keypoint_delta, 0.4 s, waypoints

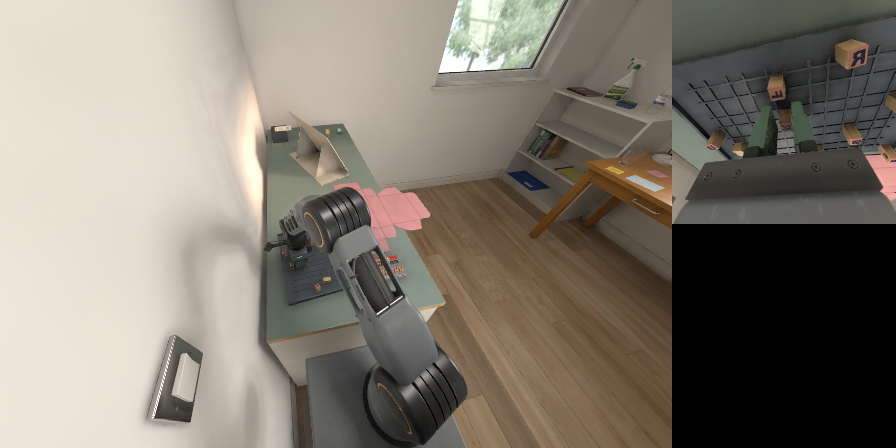R -135 701 490, 0 100 0, -29 0 96, 21. Base. Head -11 46. Camera 746, 0 72 70, 100 0 0

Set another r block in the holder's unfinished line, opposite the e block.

R502510500497500511503500489 B500500500 E497496
